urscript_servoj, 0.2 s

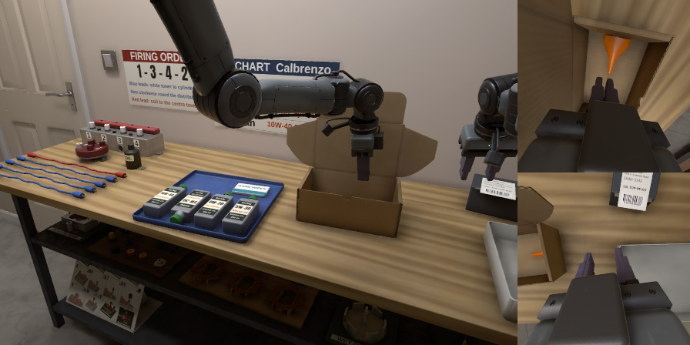R joints -12 9 2 111 -15 -73 13, 453 -287 173, 44 -6 -90, 5 -99 9, 40. L joints 19 -7 -31 70 -29 -79 -29, 484 -47 122, 13 -10 -99, -99 0 -13, 7. Torso joints 757. Base. Camera -361 -62 468, 87 31 -39, 34 -94 0
servoj([-0.2043, 0.1535, 0.0289, 1.9382, -0.2613, -1.2708, 0.2353]) # right
rq_move(146) # right
servoj([0.3381, -0.1222, -0.5425, 1.2159, -0.5073, -1.3776, -0.5147]) # left
rq_move(236) # left
set_torso([0.757])
set_base([0.000, 0.000, 0.0000])

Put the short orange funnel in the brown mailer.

servoj([0.3628, -0.1136, -0.6072, 1.1210, -0.4612, -1.2950, -0.5066]) # left
rq_move(168) # left
